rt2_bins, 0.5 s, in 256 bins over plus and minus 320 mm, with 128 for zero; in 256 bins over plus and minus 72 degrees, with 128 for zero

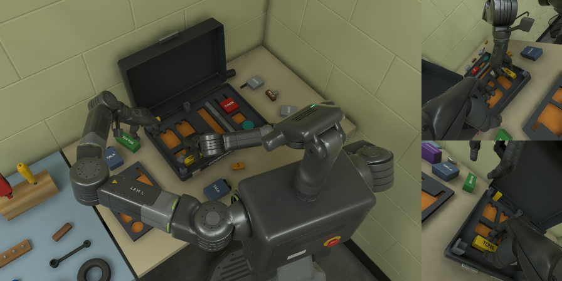R 428 143 50, 0 0 -100, 98 18 0, 17, tips 15 29 125, 24 60 126, 6 62 125, -10 43 56, -22 41 51. L 504 289 152, 0 0 -100, 0 100 0, 44, tips 15 -17 125, 24 -76 125, 6 -76 125, -10 -40 66, -22 -40 59. Base. Camera -319 355 1268, 53 -20 -82, -35 -94 0

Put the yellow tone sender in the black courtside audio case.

0 128 128 127 128 128 128 249 128 128 128 128 128 128 128 128 128 128 128 128 128 128 128 128 128 128 128 128 128 139 128 128 128 128 128 128 128 128 128 128 128 128 128 128 128 128 128 128
